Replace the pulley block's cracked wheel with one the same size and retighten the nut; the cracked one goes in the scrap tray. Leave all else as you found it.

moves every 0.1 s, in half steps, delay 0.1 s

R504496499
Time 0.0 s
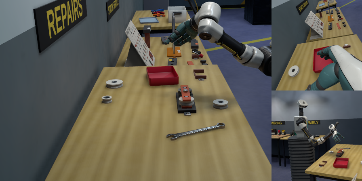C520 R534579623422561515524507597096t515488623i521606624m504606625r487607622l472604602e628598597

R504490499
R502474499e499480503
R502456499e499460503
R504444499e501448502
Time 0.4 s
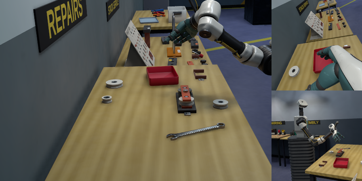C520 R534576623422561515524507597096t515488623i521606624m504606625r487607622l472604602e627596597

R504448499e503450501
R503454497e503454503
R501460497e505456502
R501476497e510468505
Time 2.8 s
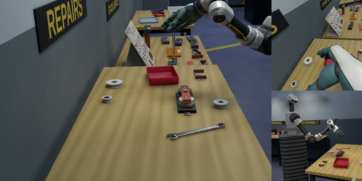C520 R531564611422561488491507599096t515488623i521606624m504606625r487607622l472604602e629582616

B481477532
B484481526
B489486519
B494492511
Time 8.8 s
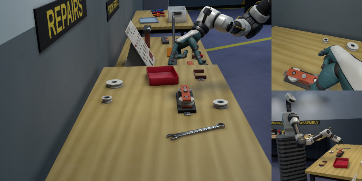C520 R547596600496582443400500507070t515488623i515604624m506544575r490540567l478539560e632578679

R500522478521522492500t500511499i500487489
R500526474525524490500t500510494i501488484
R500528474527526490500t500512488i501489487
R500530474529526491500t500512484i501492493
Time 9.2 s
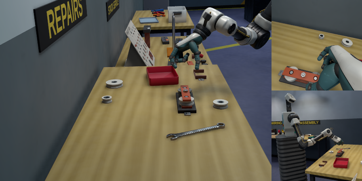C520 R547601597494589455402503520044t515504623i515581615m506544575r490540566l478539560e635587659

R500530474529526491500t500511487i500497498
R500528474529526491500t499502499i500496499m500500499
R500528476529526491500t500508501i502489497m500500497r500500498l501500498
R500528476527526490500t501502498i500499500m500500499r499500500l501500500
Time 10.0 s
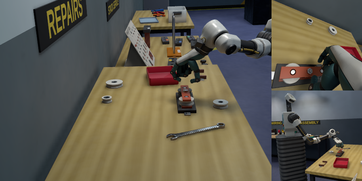C520 R546615588498600493416502554024t516518607i517572607m506544574r490540566l479539559e636585618

R503504494
hold
R502498500500500500500
R502496500
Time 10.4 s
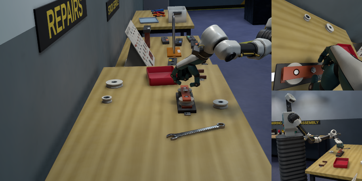C520 R546617587500600500419500559023t516520606i517573607m506544574r490540566l479539560e634583614

hold
hold
hold
R504494500
hold
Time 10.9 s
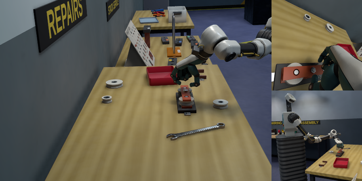C520 R546617587500600500419500559023t516521606i517573607m506544575r490540566l479539560e634583614

hold
hold
R502500500t501505500i501496500
R502504502
R502506502i500496500
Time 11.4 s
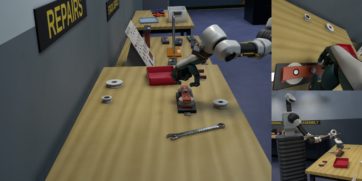C520 R546617587500600500419500559020t517522606i517571607m506544574r490540566l479539560e634583614

R504506502t500502500i500497500
R504508502t500499500r500500499
R502508502t500507498i501492497m500500497r500500498l500501498
R502508500t500501500i500498500m500500499r500500499l501500500
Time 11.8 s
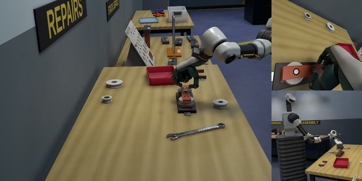C520 R546619588500600500419500559015t517525606i517568607m506544574r490540566l479539559e635583614

R502508500t500508498i501492498m500500498r500501498l500500498
R504508500t500497501i499504502m500500502r500500501l500500501
R504508500l500500501
R504508498
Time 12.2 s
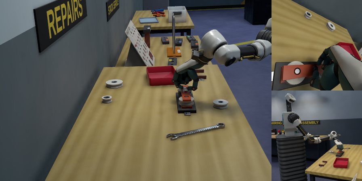C520 R546622588500600500420500559009t517529605i518564607m506543573r490540565l479539558e635584615

R502506498t500498501
R502506500
R502506500
R504510500
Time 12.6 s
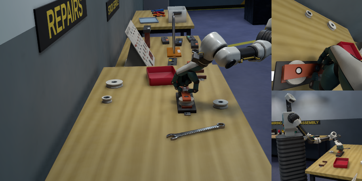C520 R546623588500600500419500559014t517526606i517567607m506543574r490540566l479539560e635584615

R502496500
hold
hold
hold
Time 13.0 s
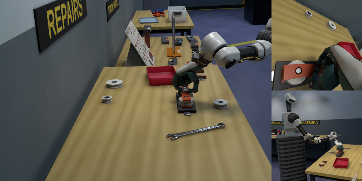C520 R546623588500600500419500559014t517526606i517568607m506543574r490540566l479539560e635584615

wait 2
R506496501t501505500i501495500
R506494501
R506494501500496500500
R504496498500494500500t500502500i500495500
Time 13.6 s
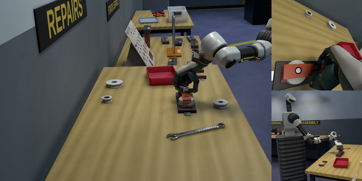C520 R547623588500600500419500559010t518529607i518565608m506543574r490540566l479539560e635584615

R502496500500486500500i500495500
R500496500500472502500t499501500i500495500
R500496500500440500500t500503500i500501500
R500496500500410500500t500500499i500498499
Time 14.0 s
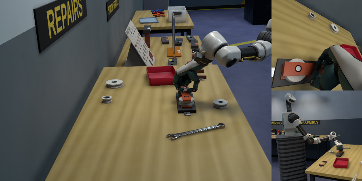C520 R546623588500600500411500546005t518531607i518560608m506543574r490540566l479539560e638586619

R500496500500394500500t500504497i501495497m500500498r500501498l500500498
R500496500500390502500t500507496i502490495m500500497r500500497
R500496498500392500500t500508496i502490495m500500497l501500497
R500496498498390500500t501508496i502490495m500500497r500500497l501501497
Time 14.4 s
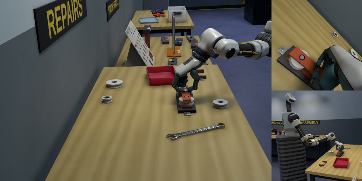C520 R546623588500600501401500484005t518532606i518561608m506544573r490540564l479539558e638589632

R500496496498390500500m500500497r500500497
R502496496498392500500i502490495m500500497r500500497l500500498
R502496496500392500500m500500497r500500497l500500498
R502496496500394500500
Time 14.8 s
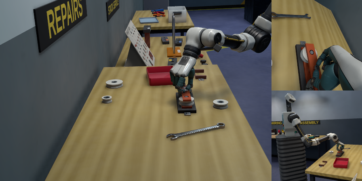C520 R546623587500600501441501420004t517533606i518560608m506544569r490540561l479540555e628585645

R504496496500396498500m500500497r500501497l500501498
R504496496498398498500
R504496496498410500500m500500497l500501498
R506496497498426500500r499501499
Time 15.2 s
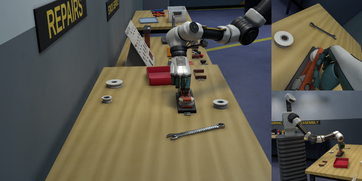C520 R546623587500600501510501401004t517533606i519560608m506544566r491541558l479540553e613574640

R506496497500456500500
R506496499500482500500m500501499r499501499l500501499
hold
hold
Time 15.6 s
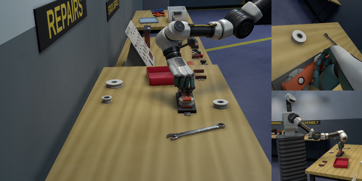C520 R546623586500600500544500410004t517533606i519560608m506544564r490542557l478541551e607567631

R504496500500500500500t502508496m500501499r500501499
hold
hold
hold
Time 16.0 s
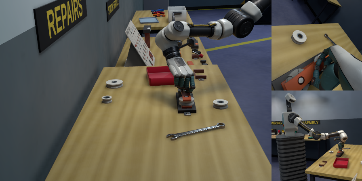C520 R546623587501600499545499411005t517533606i519560608m506545563r490542556l478542551e606566631

R504496498502502502500t502506498i501493497
R504496498502504502500t500502499i500498499
R504494498502512502500t500499500i500501500
R504494500500526500500t500496501i500504500
R502496500500558500500t500494501i500507500m500500501r500500501
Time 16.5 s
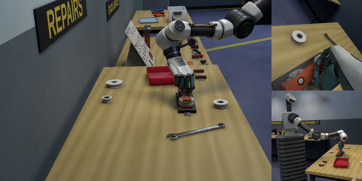C520 R546623586500600500542500409005t517532607i519560608m506545562r490543556l478542551e607567632

R502496502500586502500t500494501i499506500m500499505r500497503l500499501
R504496504500600502500t501498499m500499506r500498506l501498505
R504496504500602502500m500500506r500499504l500498504
R502496500500606500500m500500506r500500503l501498506
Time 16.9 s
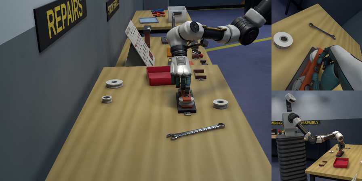C520 R546622587500600501491501400014t517526607i518567608m506544566r490540559l478541552e617578644

R502496498500608502500m500499505r500501504
R502496500500610502500m500499504l501500504
R504498500500612502500l500500502
R504498500500614502500r500500502
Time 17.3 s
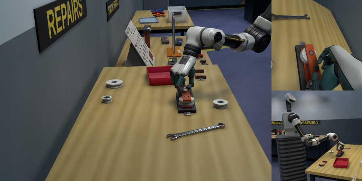C520 R546622587500600500426500433013t517527606i518567608m506544573r490541564l479539558e631587643

R504498500502616500500m500500501
R504496500502614500500r500499501
R504496498502614500500
R504498498504614500500
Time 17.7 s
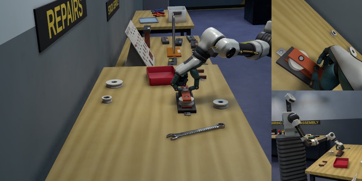C520 R546622588500600499400500508013t517527606i518567608m506543574r490541566l478539559e639589627

R504498498504616500500
R506498499502606500500
R506496499502584500500
R504496498502556498500
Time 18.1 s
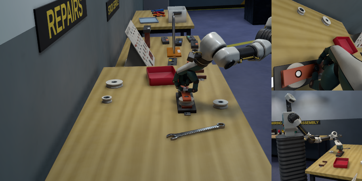C520 R547623588499600499435500576013t517527606i518567608m506544574r490540566l478539559e632581611

hold
R504496500500508500500
hold
hold
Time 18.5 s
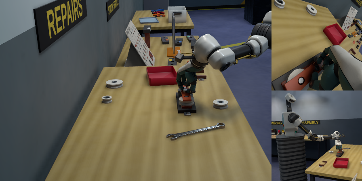C520 R547623587500600500456500590013t517527606i518567608m506544574r490540566l478539559e628575606

R502496498500498500500t500505500i500495500
R502498498500496500500
R502498500500496500500i500495500
R502498500500494500500i501494500
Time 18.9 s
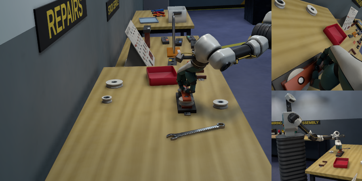C520 R547623587500600500455500589007t517531606i518563608m506543574r490540566l478539559e628575606

R502496500500486500500t500501500i501494500
R502496502500470500500t500497500i500499499
R502498500500438500500t500501498i500497497m500500499
R502498500500408500500t500505497i501494496m500500497r500500497l501501498
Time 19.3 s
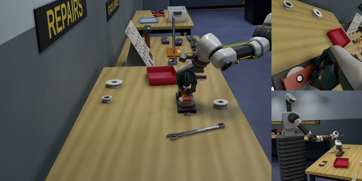C520 R547623588500600500441500581007t518530607i518560608m506543574r490540566l478539559e630578608

R500496500500392500500t501507497i502492496
R500496500500390500500t501506498m500500497r500500497l501501497
R500496500500386502500t501506497i502491495m500500497r500500497
R500496498500388502500t501508497i501490495m500500497l500500498
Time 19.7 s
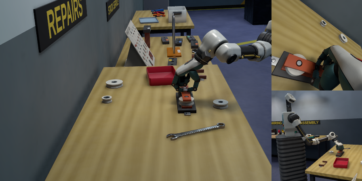C520 R546623588501600500402501519004t517532606i519560608m506544571r490540563l479540557e638587622

R500496498500388500500i501489495m500500497r500500497l500500498
R500496498500388500500m500500497r500500497l500500498
R500496496500388500500
R502498496500392500500m500500497r500501497l500501498
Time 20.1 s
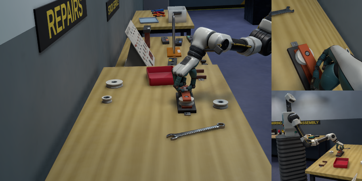C520 R546623587500600501418500443004t517532606i518560608m506544567r490540559l479540554e634588639

R502498496500392498500
R504498496500394498500t502508496m500500497l500501498
R504498496498394498500
R504498498498394498500m500501498r500501499l500501498
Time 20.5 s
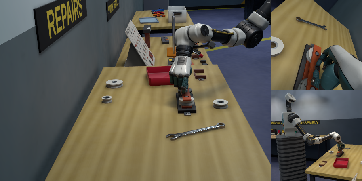C520 R545623587500600501479501402004t517532606i518559608m506544564r490541557l478541552e621581646

R504498496498404500500
R504496496500422500500
R506496499500450500500r499502499
R506496499500478500500
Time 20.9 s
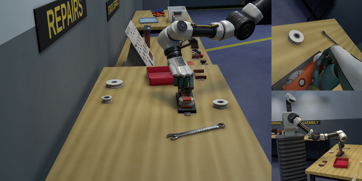C520 R546623586500600500540500408004t517532607i518559608m506545563r490542556l478542551e608569634

hold
hold
R504496500500502500500i502491495
R504496500500504502500t501503498i501496498
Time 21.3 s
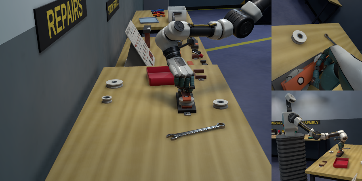C520 R546623586500600500545500411004t517532607i518559608m506545563r490543556l478542550e607566631

R504496500500512502500t500499500i500501500
R504494500500526500500t500497500i499503500
R502494502502554500500t500495502i499505500
R502496502502582502500t500493501i499507499m500499504r500499502l500499501
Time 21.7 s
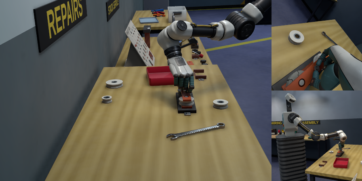C520 R546622586500600500533500406007t517530607i518561608m506545563r490543556l478542550e608569634

R504496502500598502500t500497499m500499506r500498506l501498505
R504496502498602502500i500503500m500500507r500498504l500498504
R502496502498604502500m500500506r500498507l501498506
R502498500500606500500t500501500i500499500m500500506l500500503
